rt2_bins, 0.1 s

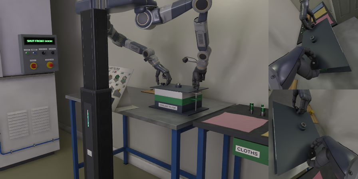R 404 -323 1022, 0 0 -100, 71 71 0, 45, tips 15 17 124, 24 77 126, 6 77 126, -10 41 66, -22 39 59. L 399 -52 1016, -1 0 -100, -36 93 0, 46, tips 15 -16 124, 24 -78 125, 6 -77 125, -10 -40 66, -22 -39 59. Base. Camera -881 -1180 1270, 66 73 -17, 74 -67 -1

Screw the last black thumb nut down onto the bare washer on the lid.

0 128 128 128 128 128 152 135 128 128 128 128 128 128 128 128 128 128 128 128 128 128 128 128 128 128 128 128 128 133 128 128 128 128 128 128 128 128 128 128 128 128 128 128 128 128 128 128
